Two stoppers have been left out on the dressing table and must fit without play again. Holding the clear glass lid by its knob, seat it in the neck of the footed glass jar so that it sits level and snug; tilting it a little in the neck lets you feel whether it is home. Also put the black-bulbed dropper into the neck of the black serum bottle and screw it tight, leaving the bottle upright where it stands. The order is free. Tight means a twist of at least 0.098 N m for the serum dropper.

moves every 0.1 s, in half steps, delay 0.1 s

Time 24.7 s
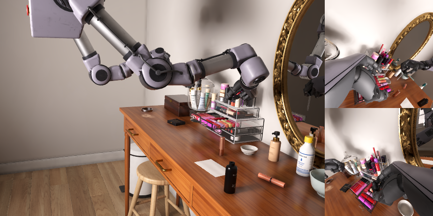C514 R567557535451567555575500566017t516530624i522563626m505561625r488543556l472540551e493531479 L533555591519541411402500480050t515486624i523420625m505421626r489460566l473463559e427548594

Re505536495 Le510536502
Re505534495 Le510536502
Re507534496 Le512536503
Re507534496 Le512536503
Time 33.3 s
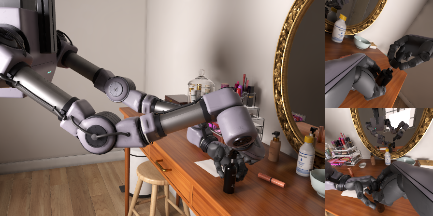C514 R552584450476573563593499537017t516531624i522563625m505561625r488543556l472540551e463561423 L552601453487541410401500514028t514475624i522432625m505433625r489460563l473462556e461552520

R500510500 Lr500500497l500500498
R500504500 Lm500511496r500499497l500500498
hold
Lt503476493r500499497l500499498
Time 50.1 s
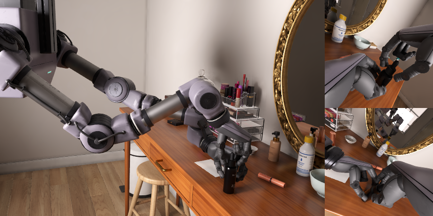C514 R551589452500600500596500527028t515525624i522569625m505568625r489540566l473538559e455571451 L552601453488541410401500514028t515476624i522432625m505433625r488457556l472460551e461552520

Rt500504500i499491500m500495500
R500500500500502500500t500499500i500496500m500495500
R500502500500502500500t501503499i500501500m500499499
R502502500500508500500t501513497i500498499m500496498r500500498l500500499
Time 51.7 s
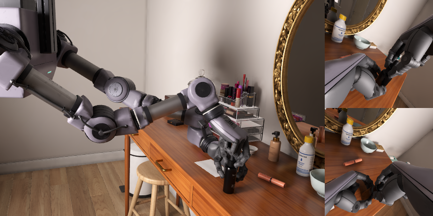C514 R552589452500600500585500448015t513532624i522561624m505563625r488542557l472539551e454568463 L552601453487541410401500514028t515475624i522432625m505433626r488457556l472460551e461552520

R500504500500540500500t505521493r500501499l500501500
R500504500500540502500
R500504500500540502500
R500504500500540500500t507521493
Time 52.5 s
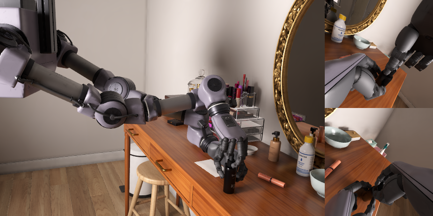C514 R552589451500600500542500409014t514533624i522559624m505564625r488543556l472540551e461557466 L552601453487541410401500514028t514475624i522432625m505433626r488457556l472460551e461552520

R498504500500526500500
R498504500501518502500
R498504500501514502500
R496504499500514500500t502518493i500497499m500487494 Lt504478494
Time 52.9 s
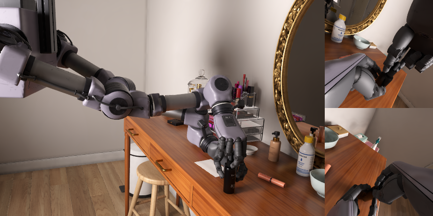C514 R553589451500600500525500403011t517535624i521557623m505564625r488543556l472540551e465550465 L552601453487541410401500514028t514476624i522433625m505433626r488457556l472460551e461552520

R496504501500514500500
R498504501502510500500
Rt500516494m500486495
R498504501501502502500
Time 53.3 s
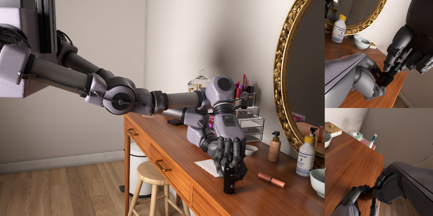C514 R553589451501600500517500401010t517536623i521557623m505564625r488543556l472540551e467546465 L552601453487541410401500514027t514476624i522433625m505435625r488457556l472460551e461552520

hold
hold
R498506501500510500500
R498506501500520500500t499516494i500498500
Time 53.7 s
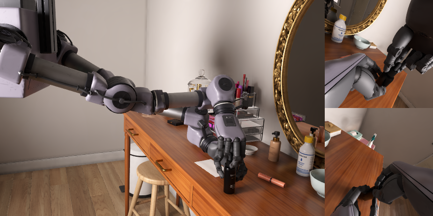C514 R552589451500600500516500401010t517536623i521557623m505564625r488543556l472540551e467545465 L552601453487541410401500514026t514476624i522434625m505435625r488457556l472460551e461552520

R500504502502522500500
R498504501502522500500e526410496
R494504501502516500500e519418498 Le504494501
hold
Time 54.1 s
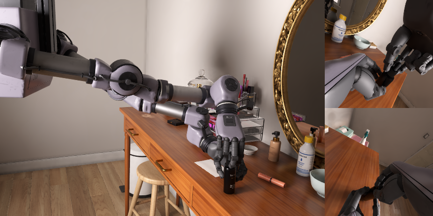C514 R553589451500600499500499400010t516536623i521557623m505565625r488543556l472540551e472532464 L552601453487541410401500514025t514475624i522434625m505436625r488457556l472460551e462550521

Lt505479494i500507498m500506498
hold
R500500500500500500500t499515494m500484493 Le506488499
hold
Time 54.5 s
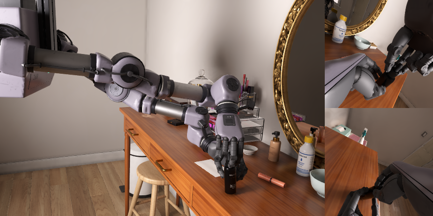C514 R552589451500600499498499400010t516536623i521557624m505565625r488543556l472540551e473527464 L552601453488541410401500514025t514474624i522435625m505435625r488457556l472460551e462551520

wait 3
R500500500500500500500
Le504492499
hold
hold
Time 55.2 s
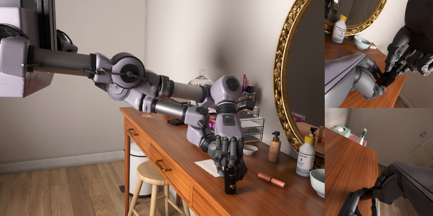C514 R552589450501600498498499400010t516536623i521557624m505565625r488543556l472540551e473527464 L552601453488541410401500514024t514474624i522434625m505435625r488457556l472460551e463550521

R499504504502498500500t499509497i500499500m500490497 Lt505481494
R499506506504496501500t500502500i500499500m500498500e498516501
Rt500499500i500501500m500501500e496524501
R499504504502494500500e494530501
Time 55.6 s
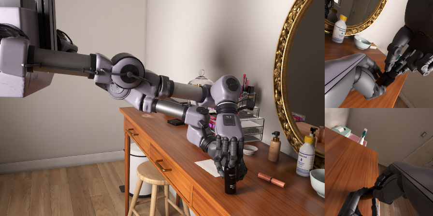C514 R552589451500600499498499400011t516535623i521557624m505565625r488543556l472540551e473528464 L552601453488541410401500514024t514474624i522434625m505435625r488457556l472460551e463549521

R501504504502484500500t499499500i500501500e483566502
R500502502502472500500i500501500m500500499 Lt504482495
R498502501500462500500t499496500i500504500m500503500
R498502501500444500500t499491500i501509501m500505500r500498504l500499503
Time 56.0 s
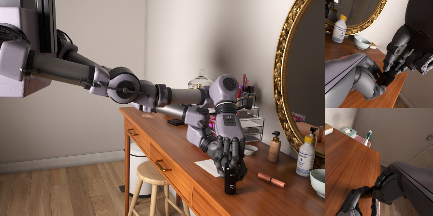C514 R553589451500600500509500400015t516533624i522559624m505567625r488543556l472540551e469541464 L552601453488541410401500514024t515473623i522434625m505435625r488457556l472460551e463549521

R500502502500426500500i501510501m500505500r500497506l501498505 Lt503487497i500507499m499505498
R498502501500414500500m500504500r500498507l501498506 Lt502489498i500506499m499504499
R498502501500406500500t500498501i500502501r500499506 Lt501490498i500507498m499504498
R498500500500404500500m500502501r500500504l500499503 Li500507498
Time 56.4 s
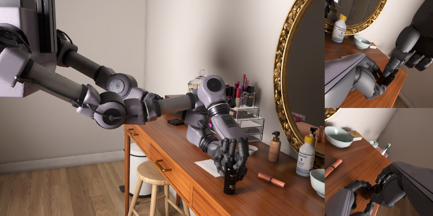C514 R552589452499600501556501417031t515525624i523570625m505573625r489540562l473538556e459560465 L552601453488541410401500514024t516473624i522432626m505435625r488457556l472460551e463549521

R499498498500406498500i500499500m500498500l500500502 Lt501489497i500508498m500506498
R499498498500406498500 Lt499499500i500502500m500502500
R498500500500408498500m500496500r500500501 Lt499504502i500500501m500499501
R500498500500438498500m500497500 Lt498508503i500495502m500495502r500502507l501502506
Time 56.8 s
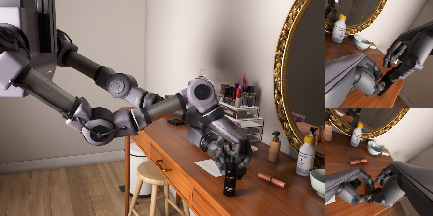C514 R552590452499600500596501474032t515524625i522569625m505572625r489540566l473538559e453570460 L552601453488541410401500514009t517463622i522440624m505440623r488457556l472460551e463549521

R500498500500472500500
Ll500501505
R500500500500500500500 Lr500501505l500501504
R500500498
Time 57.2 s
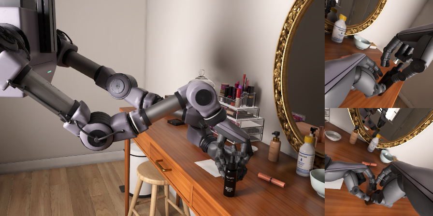C514 R552589452500600500600500502030t515524625i522569625m505569625r489540566l473538559e453571456 L552601453488541410401500514021t515471624i522435626m505435625r489459562l473462556e463549521

hold
hold
Rt500502500i500499500m500499500
R500498500t500506500i500495500m500495500
Ri499492500m500492500
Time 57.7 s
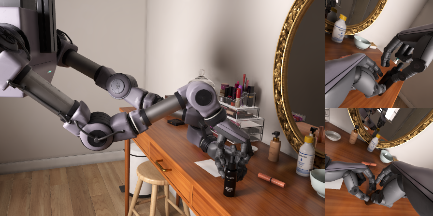C514 R552589452500600500600500502030t515525625i522569625m505569625r489540566l473538559e453571456 L552601453488541410401500514021t515471625i522435626m505435625r489460566l473463559e463549521

R500498502500502500500t500505500i500495500m500495500
Rt500505500i500495500m500495500
R500500500500502500500t500502499i500499500m500499500
R500500500500504500500t501509497i500495498m500495498r500500498l500500499
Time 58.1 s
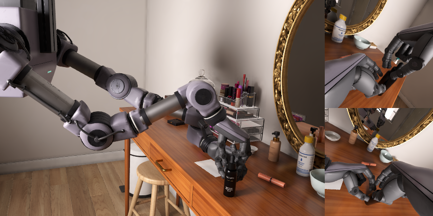C514 R552589452500600500600500501015t515531625i522562625m505562625r489540566l473538559e453571456 L552601453488541410401500514021t515471625i522435626m505435625r489460566l473463559e463549521

R500500500500518500500t500501500i500499500m500499500r500500499l500499500
R500502500500532500500t500506498i500497499m500497499l500500499
R500504502500538500500t501511497i500495499m500495498r500500498l500500498
R500506500500540500500t501515495i499493498m500493497r500500497
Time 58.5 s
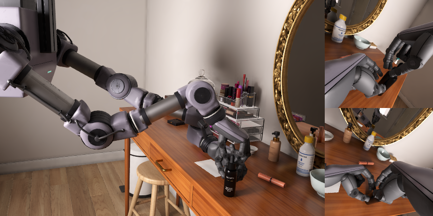C514 R552589452500600500599500488008t516536623i521559625m505559625r489540565l473537559e453571458 L552601453488541410401500514021t515471625i522435626m505435625r489460566l473463559e463549521

R502504500500542500500t501509497m500496498r500500497l500500498
R502502500500542500500t499490504i500504502m500505503r500500503l500500502
R502502500500542500500
R500504500500540502500t499491503r500500503
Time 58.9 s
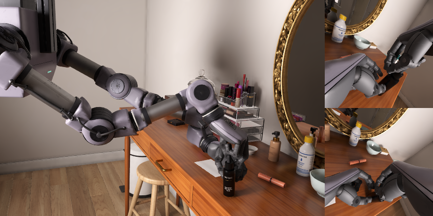C514 R552590452500600500591500459000t516544622i521556624m505555623r489540563l473538557e453569462 L552601453488541410401500514021t515471625i522435626m505435625r489460566l473463559e463549521

R498506500500540502500i500501500m500503501r500500502
R498508500500542500500r500500502
R498506500500542500500m500504502
R498506501500540502500
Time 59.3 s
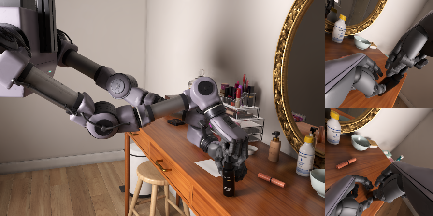C514 R552589451500600500574500433008t515535625i521559625m505557624r489540565l473538559e456565465 L552601453488541410401500514021t515471625i522435626m505435625r489460566l473463559e463549521

R498508501500540502500
R498508501502540500500m500504502r500500501
R498506500502542500500
R498506500502540500500 Lt501500500
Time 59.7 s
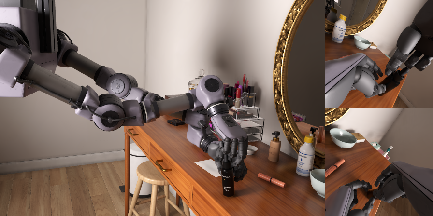C514 R552589452500600500551500414009t515535625i522559625m505558625r489540566l473538559e460558466 L552601453488541410401500514022t514472625i522435626m505435625r489460566l473463559e463549521

R498506500500524500500
Rm500504502
Lt501499500
R496508501501500502500m500503501r500499500
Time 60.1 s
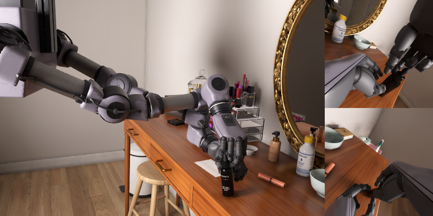C514 R553589451501600499534499406010t515535625i522559625m505560626r489540567l473538559e463553465 L552601453488541410401500514022t515472625i522435626m505435625r489460566l473463559e463549521

hold
Rr500500499
R500500500500500500500t500498500i500501500m500503501r500500499
Rt500495500i500505500m500507501 Lt500499499
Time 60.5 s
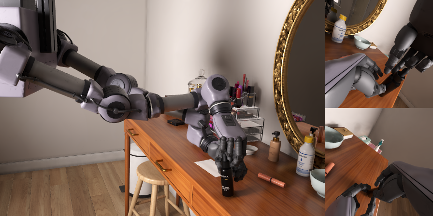C514 R552589451500600500533499406010t515535625i522559625m505560625r489540567l473538559e463553465 L552601453488541410401500514022t515472625i522435626m505435625r489460566l473463559e463549521

R502502500502498500500t500492500i501508500m500510500
R506500501t500490500i501510500m500513499
R508496502t500490500i501510500m500514499 Lt500501501
R510492502m500506500 Lt500501501
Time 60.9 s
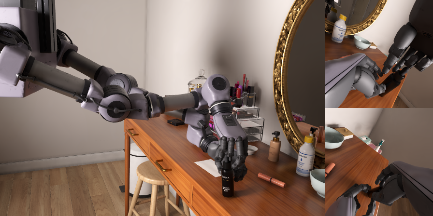C514 R553589452500600500534500406027t515527625i522567625m505571626r489540566l473538559e464552465 L552601453488541410401500514021t515471624i522435626m505435625r489460566l473463559e463549521

R510490502m500498500
R508484500m500495500
R506474499
R503464497500498500500
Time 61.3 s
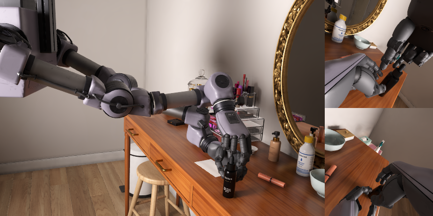C514 R555586452500600500534500406039t515520625i523574625m505575625r489540566l473538559e466548465 L552601453488541410401500514022t515472625i522435626m505435625r489460566l473463559e463549521

R499458496500492500500
R494466492500472500500
R490480489500452500500
R487494487500442500500
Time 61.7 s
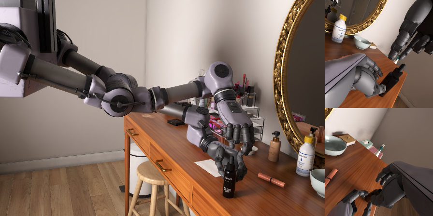C514 R555578451500600500543500410039t515520625i523574625m505574625r489540566l473538559e465550465 L552601453488541410401500514022t515472625i522435626m505435625r489460566l473463559e463549521

R489498487500442500500
R490498489500440500500
R490498489500440500500
R488500489500440500500
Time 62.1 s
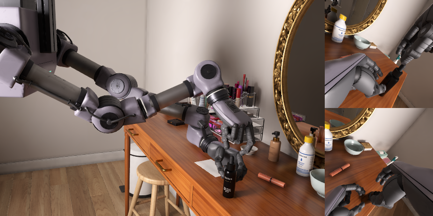C514 R553577449500600501577500436039t515520625i523574625m505574625r489540566l473538559e459561463 L552601453488541410401500514022t515472625i522435626m505435625r489460566l473463559e463549521

R488500489500440500500
R490498489500446500500
R494498492500454500500
R495500495500472500500
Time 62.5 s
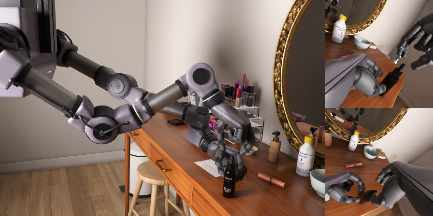C514 R550577446500600501596500474039t515520625i523574625m505574625r489540566l473538559e456567458 L552601453488541410401500514022t515472625i522435626m505435625r489460566l473463559e463549521

hold
hold
hold
hold
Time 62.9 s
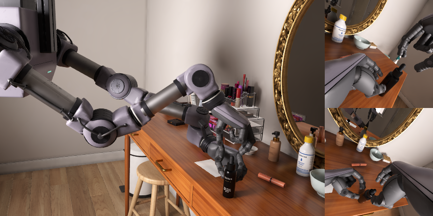C514 R550577446500600501599500486039t515520625i523574625m505574625r489540566l473538559e456568455 L552601453488541410401500514022t515472625i522435626m505435625r489460566l473463559e463549521

R500520498500500502500t500503500i500497500m500497500 Lt500503500i500497500m500497500
R502538499t501506499 Lt500506500i501494500m500493500
R500546500t500502500i500499500m500499500 Lt500509500i501491500m500491500
R500540500t500502500i500499500m500499500 Lt500510500i501490500m500490500
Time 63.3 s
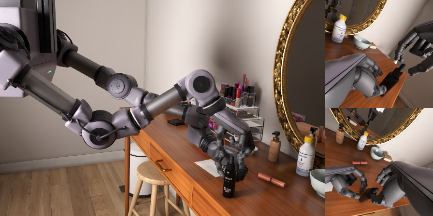C514 R550582445499600500599501486032t515524624i523571625m505571625r489540566l473538559e455569455 L552601453488541410401500514030t515476625i522430626m505430625r489460566l473463559e463549521

R500532500t500499500
R502524500
R500514500
R500506500
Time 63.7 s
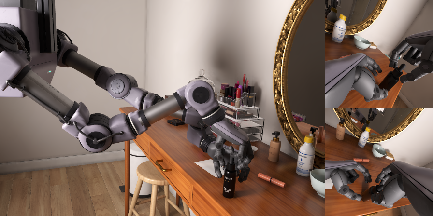C514 R550589446499600500599501486032t515523624i523571625m505571625r489540566l473538559e453572455 L552601453488541410401500514047t515484625i523422626m505422625r489460566l473463559e463549521

hold
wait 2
R500498500499502498500t500503500i500497500m500497500
R500498502t500506500i499493500m500493500
Rt500509500i499490500m500490500
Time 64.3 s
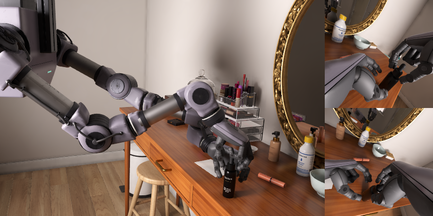C514 R550589445500600500599500485031t515524624i523570625m505570625r489540566l473538559e453572455 L552601453488541410401500514047t515484625i523422626m505422625r489460566l473463559e463549521

Rt500504500i500495500m500495500
Rt500501500i500496500
Rt501508498i500496499m500496498r500500499l500500499
Rt502518494i499492497m500491496r500500497l500500498
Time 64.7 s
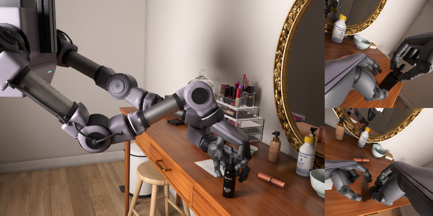C514 R550589446500600500599500485018t515529624i522561626m505563626r489540566l473538559e452572455 L552601453488541410401500514047t515484625i523422626m505422625r489460566l473463559e463549521

Rl500500497
R500496500t501517495i499492497m500490496r500500497
R500494500t501516495r500500497l500500498
R503494505r500500497l500500498
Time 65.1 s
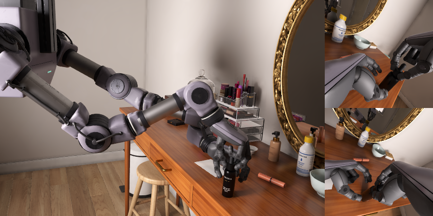C514 R550588446500600500599500485015t515531624i522560625m505563625r489540562l473538556e452572455 L552601453488541410401500514047t515484625i523422626m505422625r489460566l473463559e463549521

R504496511r500500497l500500498
R506498518
R507500522r500501497l500501498
R507500524t501517494i499491497m500489496l500501498
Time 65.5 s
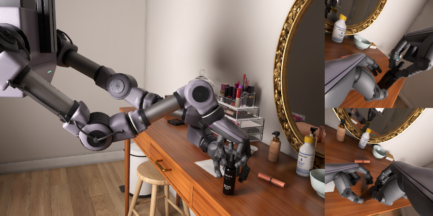C514 R551588448500600500599500485015t515531624i522560625m505563625r489540559l473538554e453571457 L552601453488541410401500514047t515484625i523422626m505422625r489460566l473463559e463549521

R505500522t502520493i499490497m500488495l500501498
R505502513t502522492i499489497m500487495r500501499
R503504507t502523491i499489496m500487494l500501499
Rt502523492r500502499
